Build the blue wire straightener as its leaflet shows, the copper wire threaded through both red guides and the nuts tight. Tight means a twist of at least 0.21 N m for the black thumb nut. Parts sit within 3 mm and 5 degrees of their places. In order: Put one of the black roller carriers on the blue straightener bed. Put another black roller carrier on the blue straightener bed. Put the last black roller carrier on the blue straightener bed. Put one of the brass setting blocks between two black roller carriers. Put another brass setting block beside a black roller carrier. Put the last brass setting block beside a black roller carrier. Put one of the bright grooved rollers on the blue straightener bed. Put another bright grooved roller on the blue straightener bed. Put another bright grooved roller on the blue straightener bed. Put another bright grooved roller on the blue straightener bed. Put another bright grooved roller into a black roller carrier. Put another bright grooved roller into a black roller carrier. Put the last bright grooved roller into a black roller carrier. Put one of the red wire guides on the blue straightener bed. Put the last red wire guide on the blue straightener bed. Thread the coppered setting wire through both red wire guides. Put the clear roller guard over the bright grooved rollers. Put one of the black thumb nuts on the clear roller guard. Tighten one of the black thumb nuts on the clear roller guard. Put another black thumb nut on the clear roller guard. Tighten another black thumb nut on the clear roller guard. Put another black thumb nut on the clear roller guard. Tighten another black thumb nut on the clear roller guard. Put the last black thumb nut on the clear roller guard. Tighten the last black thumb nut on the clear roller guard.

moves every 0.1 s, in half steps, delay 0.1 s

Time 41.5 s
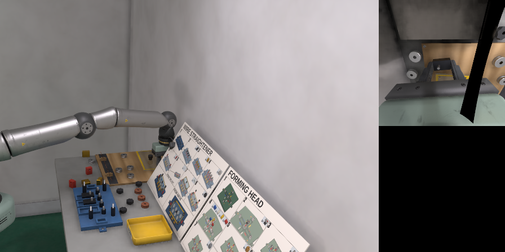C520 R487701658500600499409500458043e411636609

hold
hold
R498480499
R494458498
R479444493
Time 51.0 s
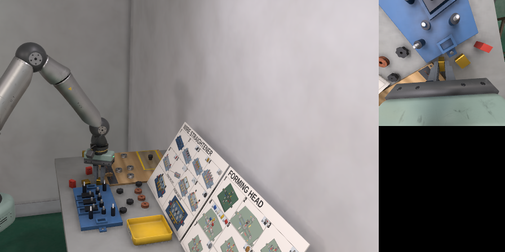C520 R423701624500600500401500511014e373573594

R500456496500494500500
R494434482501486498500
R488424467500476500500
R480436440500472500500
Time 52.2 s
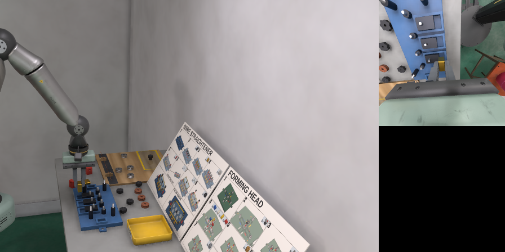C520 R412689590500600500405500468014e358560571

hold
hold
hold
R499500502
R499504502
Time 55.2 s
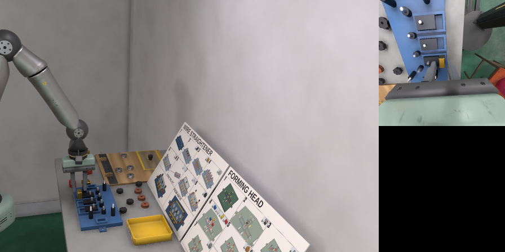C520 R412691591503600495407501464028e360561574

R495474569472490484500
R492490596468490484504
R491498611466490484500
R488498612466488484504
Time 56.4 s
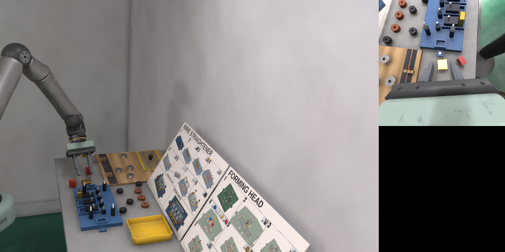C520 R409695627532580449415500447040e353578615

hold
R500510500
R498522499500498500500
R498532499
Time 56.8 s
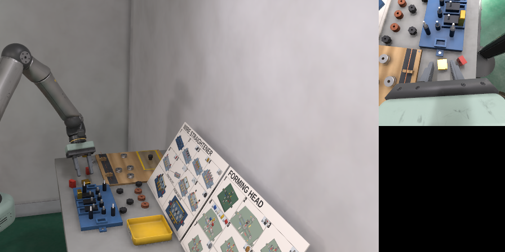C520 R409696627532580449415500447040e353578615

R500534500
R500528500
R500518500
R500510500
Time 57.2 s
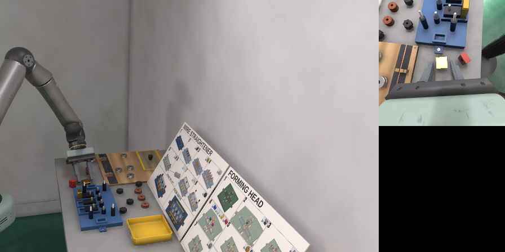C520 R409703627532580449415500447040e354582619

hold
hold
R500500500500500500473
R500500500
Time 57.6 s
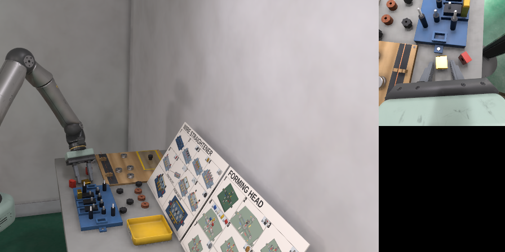C520 R409704627532580449415500447040e354583620

hold
hold
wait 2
R500480500500498504500
R498458499499494513500
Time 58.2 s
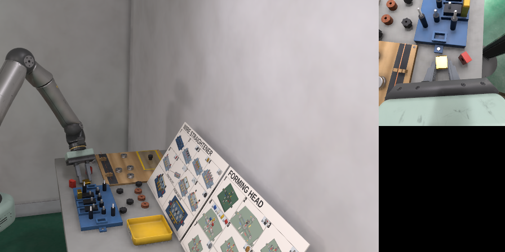C520 R409703627532580449416500447027e354583620

R498436490498484536500
R497424481499472560500
R501428461503466571500
R503442445506464574500
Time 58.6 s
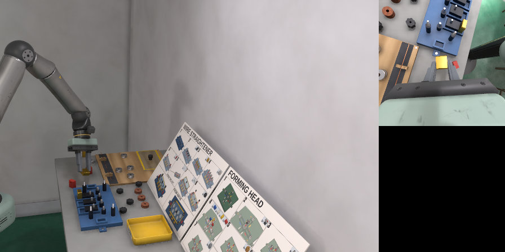C520 R408689624512587452430474434027e359574607

R512460425510462574500
R517478407515462573500
R520490396519462573500
R521496392525464571500e574516442
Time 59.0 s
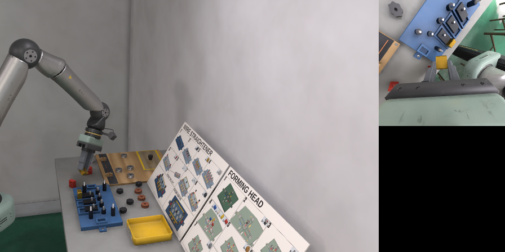C520 R411681606475588459474453415027e370569591

R522498394530466569500e579526442
R519504402532466568500e582536450
R514524426535470562500
R508542449535474556500
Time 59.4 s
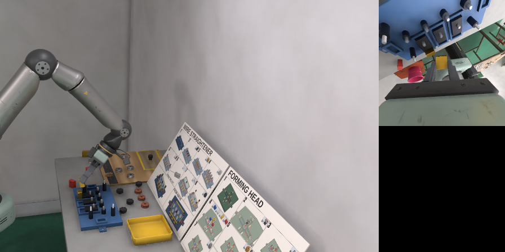C520 R416682584442574468518473405027e387575578

R503544473530482543500
R498536488519488527500
R497520497510494513500
hold
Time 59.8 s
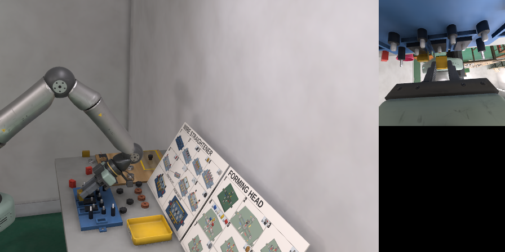C520 R416691579425561473534499406027e402587574

R500500500500500500500
hold
hold
R500504500499500502500
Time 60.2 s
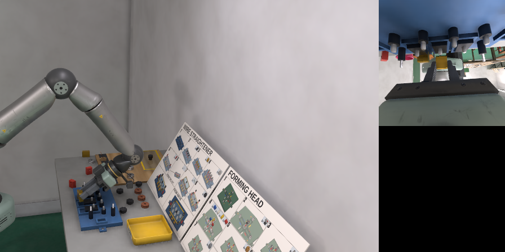C520 R416691579425561473534500406027e403588574

R500508500
R500510500
R500510500
R500510500
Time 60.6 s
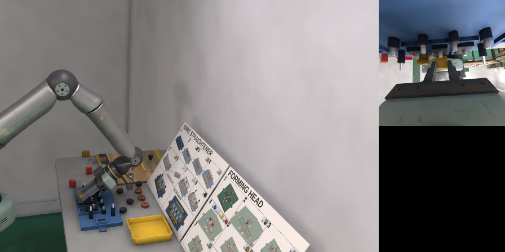C520 R416693579425560473534500406027e404589574

R500510500
R500508500
R502508501
R500510500
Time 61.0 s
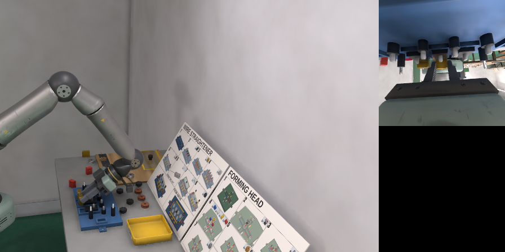C520 R416695579425560473534500406027e405591574

R500510500
R500506500
hold
R500500500
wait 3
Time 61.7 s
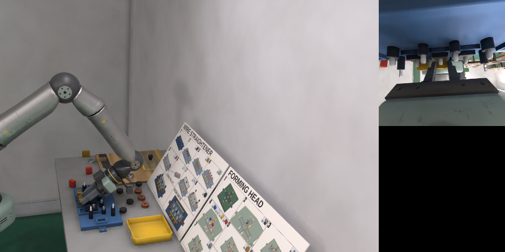C520 R416696579425560473534500406027e406592574

hold
hold
R500500500500500500515
R500500500500500500509
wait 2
R500488500
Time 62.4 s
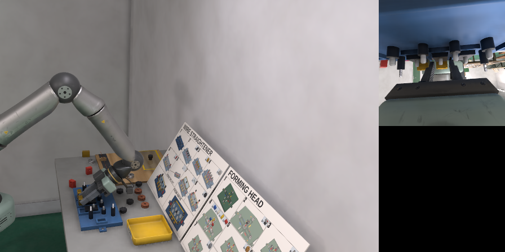C520 R416696579425560473534500406036e406592574

R500470500
R500452504507492503500
R498440514525482508500
R494448534538472512500
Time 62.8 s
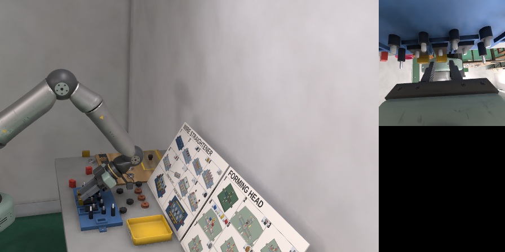C520 R416690579425560473536503407036e403588574

R489470563547464513500
R485488593552460515497
R481496613560456518500
R478500621564452518500
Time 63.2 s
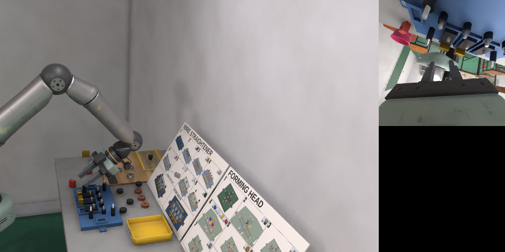C520 R414683593426562474557537426033e400585574

R479502623565450516500
R479502623563450515500e523534523
R478502625563452515500
R479502623565450516500
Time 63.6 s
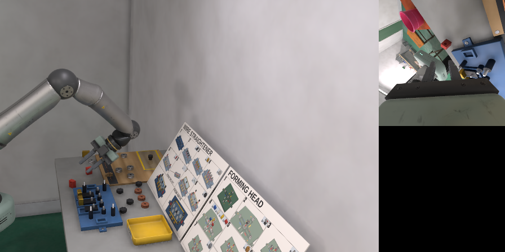C520 R409683620427564476568570479033e404591579

R478502625563450515500
R478502625564450514497
R479502623564448514497
R479502623562448513500
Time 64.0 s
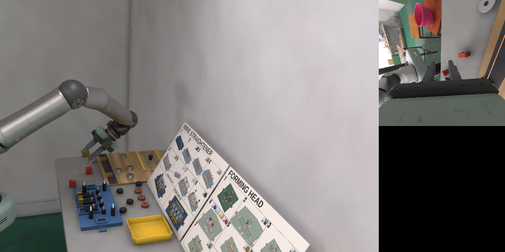C520 R404683648428566479556573540030e409602589

R478504625562448513500
R479504623563448511500
R480504622561448510500
R482512605556452511500
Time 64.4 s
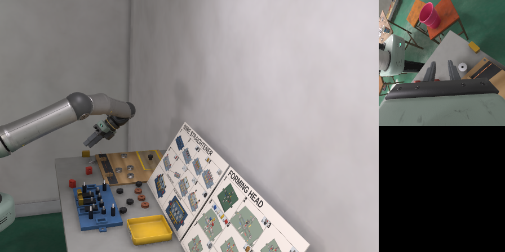C520 R399683675429569482522545586030e408618605

R487530577551456508500
R493540547541462506500
R496544524531472504500
R499536508521484502500
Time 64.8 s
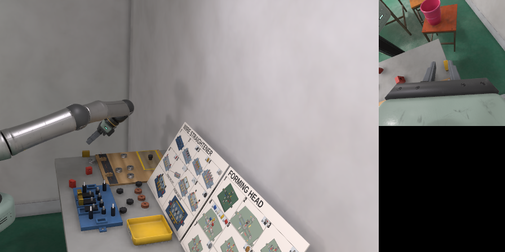C520 R396688693430570484487509599030e402633620

R500516500509494499500
hold
R502500501500500500500
hold
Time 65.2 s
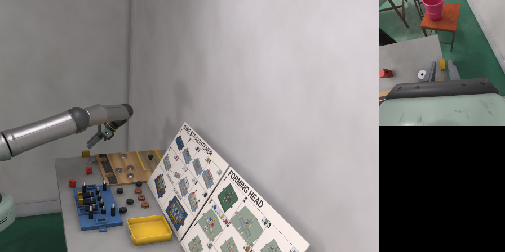C520 R396692694431571485479500598030e402635620

hold
R498516499
R499532502500498500500
R499542502
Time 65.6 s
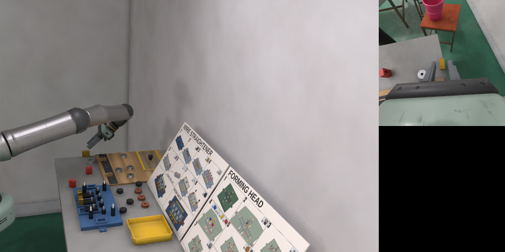C520 R396694694431571486479500598030e402636620

R498542499
R500532500
R500522500
R500510500
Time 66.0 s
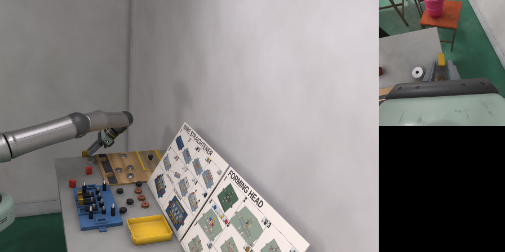C520 R396702694431571485478500598030e402641622

hold
R500500500500500500470
hold
hold
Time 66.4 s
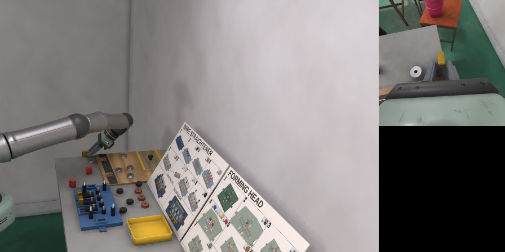C520 R396703694431571485478500598014e402642622

hold
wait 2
R500480500498500499500
R501456498493502495500
R503428488483508484500
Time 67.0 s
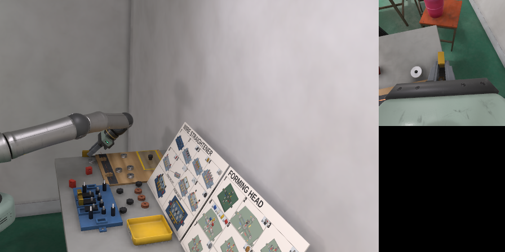C520 R396702694431571484478500598014e402641622

R507412473471516475500
R513416447467520469500e504400460
R517434423466520466500e506396444
R520460400466522466500e503396430
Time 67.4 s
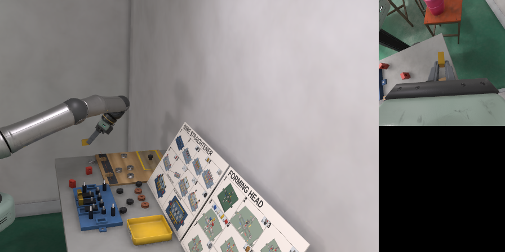C520 R398685688442578477491521597014e402623617

R522480386469522465500
R526492376473520467500
R524498376474520468500
R522500375474520468500
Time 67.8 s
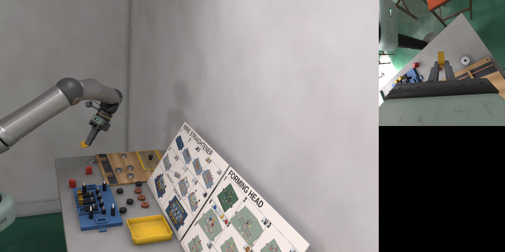C520 R402679663459585467516542589014e401600601

R524500376477520467500
R524500376480520466500
R524500376480520464500e459440448
R523500377480520464500
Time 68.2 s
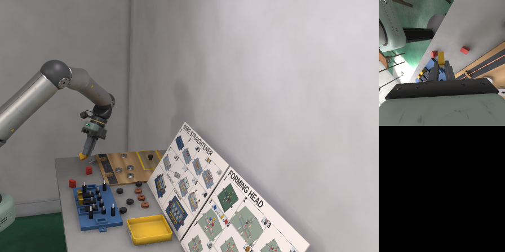C520 R407679639474587458538549578014e393583587

R525498378482520464500
R525498378483520463500
R523498377484520461500
R523498377486520462500
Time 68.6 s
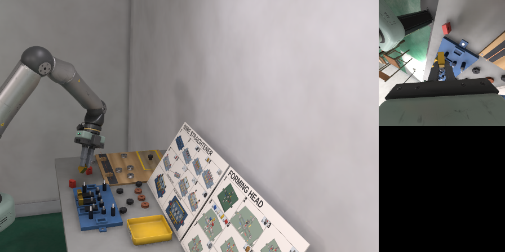C520 R412679608493585448566543561014e382572578

R523498377488520460500
R523500382488518460500
R521506392490518461500e477486477
R518526416492516462500e504500491
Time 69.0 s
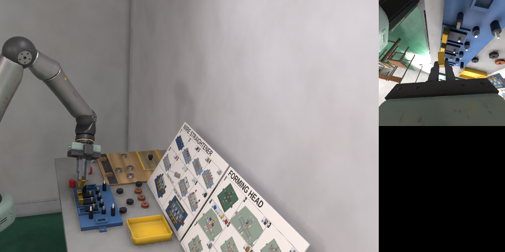C520 R417679580509579440585525546014e372565571

R514544441493514465500
R510546470494510472500
R505540489497506481500
R503524499498502490500
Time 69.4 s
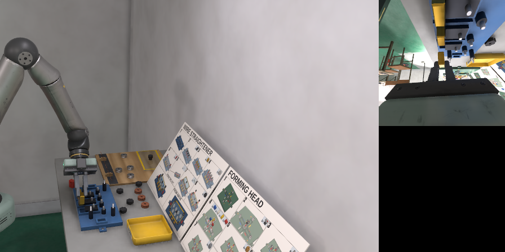C520 R420687566522572434594504535014e375566572

hold
R500500500
hold
R500500500
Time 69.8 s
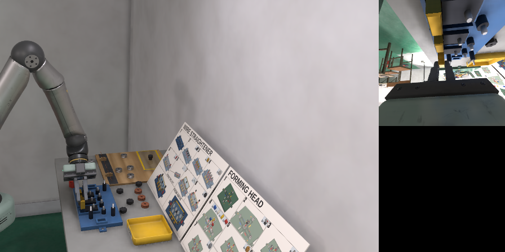C520 R421690566524571433594500534014e378568574

R500504500
R500508500
R502510501
R500510500
R500510500
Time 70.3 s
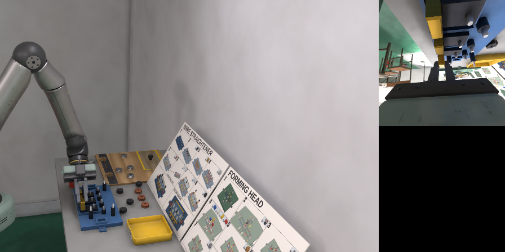C520 R421691566524570433594500534014e379569575

R500510500
R499510502
R499510502
R500510500
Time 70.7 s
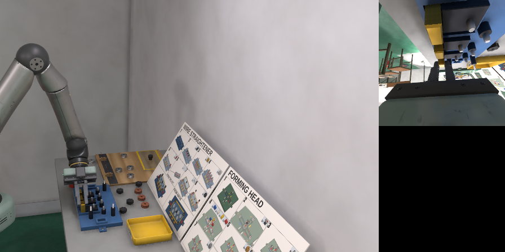C520 R421694566524571433594500534014e381570576

R500508500
R500504500
R500500500
hold
hold
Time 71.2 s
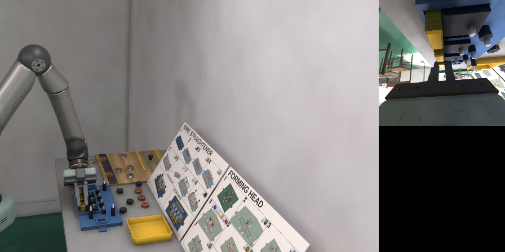C520 R421695566524570433594500534014e382571576

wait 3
R500500500500502500515
R500500500500502500509
hold
hold
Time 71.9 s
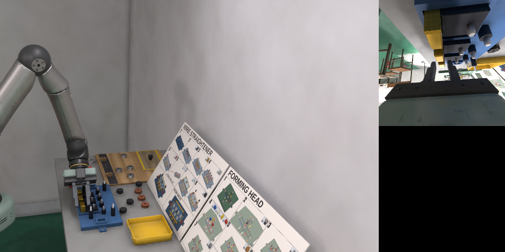C520 R421695566524571433594500534027e382571576

R500490500500498500500
R500470500502498501500
R505458509503492503500
R515462521506484507500
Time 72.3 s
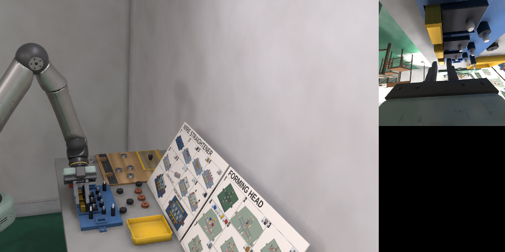C520 R421692566524571434594500534023e379569575

R530476547509476510504
R547490574511468511500
R561500597512462512504
R567504608513458510500
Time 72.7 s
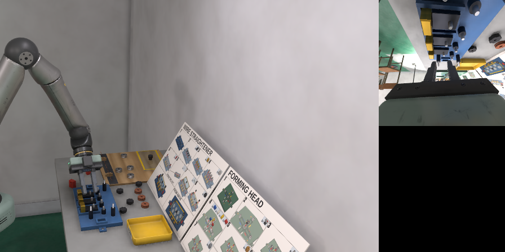C520 R427686577530577443586504551027e375566573

R570502612512456507503e533520509
R570502614511454505500e537524509
R571502614510454502500
R571500614508454501500
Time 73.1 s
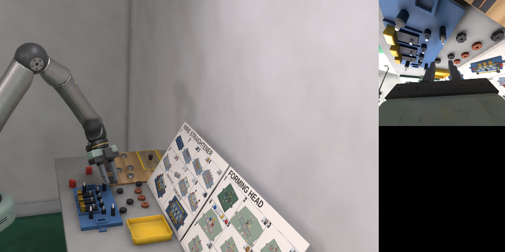C520 R443687601541583462564503577032e382570575

R571500614507452499505
R571500614507452494500
R571500614506454492500e541540521
R571500614504454491500
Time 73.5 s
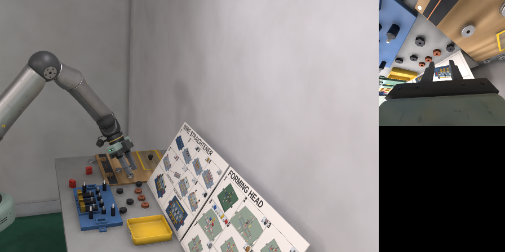C520 R457687623550585480537499593037e390577581

R572500613503454488505
R571498614502454486500
R576498608502456484500
R587498597501460483500e542564528
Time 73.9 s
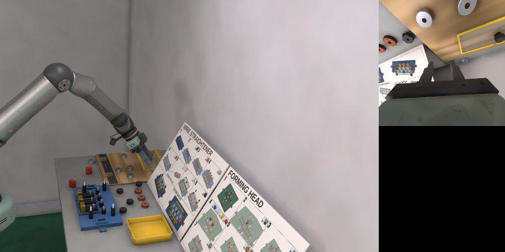C520 R474686652560580504499496600042e398588587

R598500582500470485500e546576524
R606502564501478487500e546586524
R594512546500484489500e541584521
R570532529502488490500
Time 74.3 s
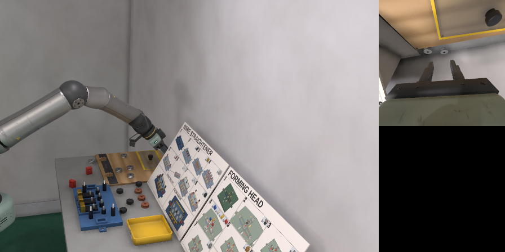C520 R495686670565574518475498597042e408605593

R545544517501490492500
R522548509500492494500
R507536503500494496500
hold
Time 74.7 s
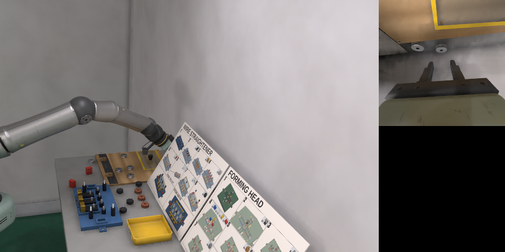C520 R506694675567570524467500594042e413618597

hold
hold
hold
R500512500
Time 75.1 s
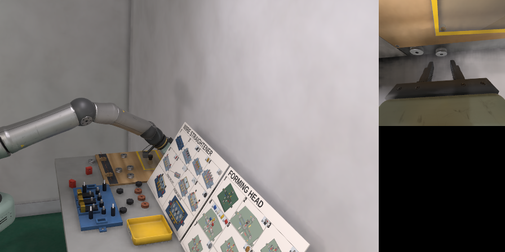C520 R506696675568569524466500594042e413619597

R501522503
R501528503
R499526502
R500522500
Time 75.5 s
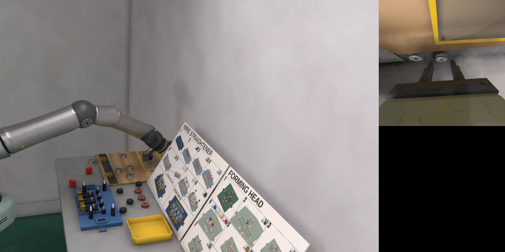C520 R506701675568570524466500594042e414621598

R500516500
hold
hold
hold
R500500500500500500473
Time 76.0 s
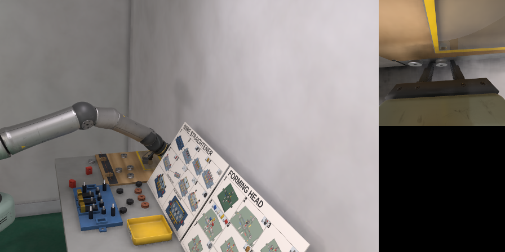C520 R506704675568569524466500594042e414623599

hold
hold
hold
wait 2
R500480500501502503500
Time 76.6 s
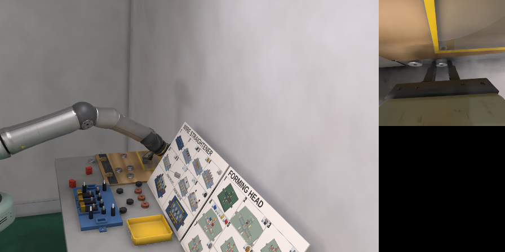C520 R506704675568569524466500594027e414623599

R498456499502506505500
R490432494506514511500
R476424490509520519500
R451436482510524522500e488444471
